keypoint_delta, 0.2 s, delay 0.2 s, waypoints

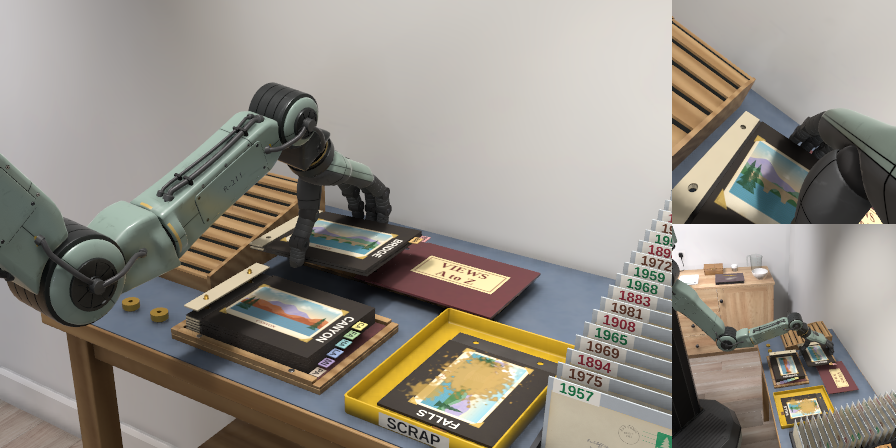R -16 600 1294, 0 100 3, 57 -3 82, 115, tips 19 -27 140, 28 138 142, 5 138 143, -16 138 138. Base. Camera 666, -1 41 91, 100 2 0

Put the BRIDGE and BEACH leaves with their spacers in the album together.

R478498449497497495497502495t497504501i500492503m500494502r501496501 B500500500
